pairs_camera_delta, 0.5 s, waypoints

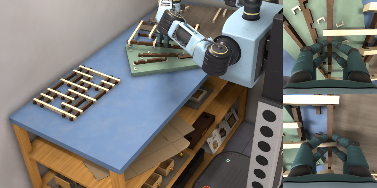R 172 -380 2223, -4 80 60, 27 -57 77, 5, tips 19 -11 130, 19 11 131, -19 10 131, -19 -11 131. L 110 -251 2055, -1 75 66, 28 -63 73, 5, tips 19 10 130, 19 -11 131, -19 -11 131, -19 11 131. Base. Camera 1911, -6 -80 -60

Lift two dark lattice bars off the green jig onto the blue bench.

R: position x=-1 y=-4 z=-4 rotation rx=+0.9 ry=-0.5 rz=+0.5 grip=-5 thumb thumb_x=+0 thumb_y=+19 thumb_z=-10 index index_x=+0 index_y=-31 index_z=-19 middle middle_x=+0 middle_y=-28 middle_z=-17 ring ring_x=+0 ring_y=+30 ring_z=-18 | L: position x=+0 y=-4 z=-3 rotation rx=+0.2 ry=+0.0 rz=-0.2 grip=-5 thumb thumb_x=+0 thumb_y=-17 thumb_z=-9 index index_x=+0 index_y=+31 index_z=-19 middle middle_x=+0 middle_y=+30 middle_z=-19 ring ring_x=+0 ring_y=-30 ring_z=-18 | base forward=+0 left=+0 turn_left=+0.0
